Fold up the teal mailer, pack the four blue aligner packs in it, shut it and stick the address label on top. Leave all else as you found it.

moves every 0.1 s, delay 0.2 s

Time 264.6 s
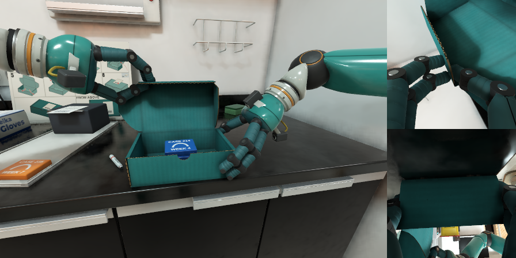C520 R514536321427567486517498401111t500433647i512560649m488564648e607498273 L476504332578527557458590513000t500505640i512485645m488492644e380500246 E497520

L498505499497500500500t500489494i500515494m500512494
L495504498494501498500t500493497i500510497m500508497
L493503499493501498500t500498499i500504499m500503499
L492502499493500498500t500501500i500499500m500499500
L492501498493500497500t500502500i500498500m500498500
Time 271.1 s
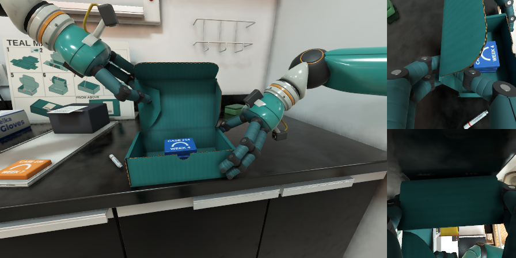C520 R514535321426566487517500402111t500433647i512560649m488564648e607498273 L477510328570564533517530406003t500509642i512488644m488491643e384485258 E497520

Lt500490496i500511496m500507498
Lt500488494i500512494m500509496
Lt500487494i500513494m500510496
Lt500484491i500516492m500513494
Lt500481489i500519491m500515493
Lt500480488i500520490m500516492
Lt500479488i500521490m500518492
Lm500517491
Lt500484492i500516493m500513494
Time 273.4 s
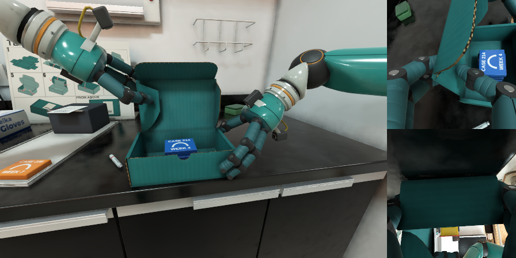C520 R514536321427566487517499401111t500433647i512560649m488564648e607498273 L477510329570557542528533410011t500514642i512484645m488488644e382487254 E497520

L493498494500508510500t500511503i500495501m500493502
L497499496500509513500t500511502i500495501m500493501
L500499498501510514500t500505501
L501499499501511515500t500502500i500495500m500495500
L501500499500511515500
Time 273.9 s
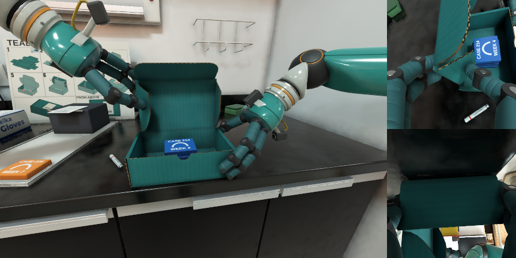C520 R514536321427567487517499402111t500433647i512560649m488564648e607498273 L474510326566567535513536408031t500527646i512478646m488479646e382483256 E497520

L501500499500511515500t500501499i500496500m500496500
L501500498500511515500
L502499498501511515500t500503500i500496500m500496500
L502499499501511515500i500497500
L501498499501510514500t500500501i500501500m500500501
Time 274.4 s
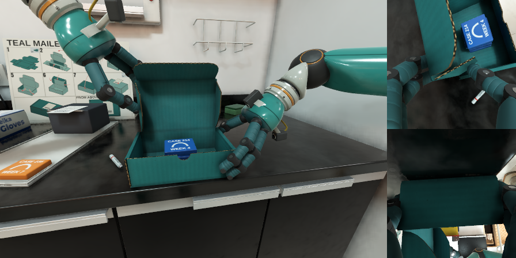C520 R514536321427567487517499402111t500433647i512560649m488564648e607498273 L474510325551583524484536408040t500530645i512473646m488473646e389476264 E497520

L494490499501507510500t500494499i500505499m500505499
L487480499502504506500t500485496i500512497m500512497
L483475499502503504500t500475491i500520494m500520494
L484476499502503503500t500476490i500520494m500519494e495482495
L491485500501502502500t500510504i500492503m500492503
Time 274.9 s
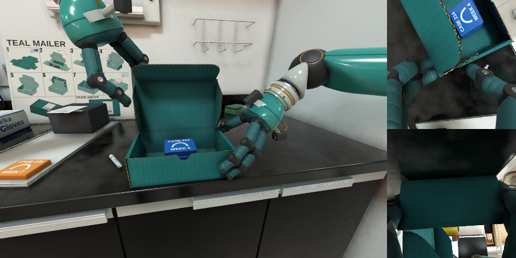C520 R514536321427567487518500402111t500433647i512560649m488564648e607498273 L472506325536591519463533413032t500525644i512475646m488476645e393469269 E497520

hold
hold
Li500494501
L502497501499499500500t500504500i500497500m500496500
L511488508495495500500t500503500i500498500
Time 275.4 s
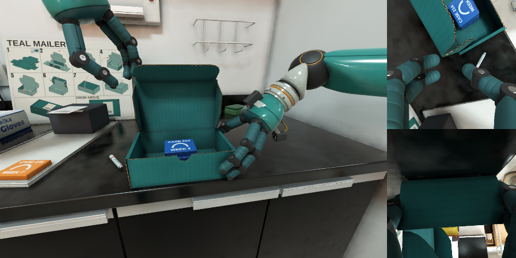C520 R514536321427567486518499402111t500433647i512560649m488564648e607498273 L467500325533592520460533415028t500523645i512477646m488477646e392465267 E497520

L521479514489490501500t500504500i500497500m500497500
L526476517487488501500
L526479515488489501500i500498500m500498500
L524489511491492500500
L524499508495495500500
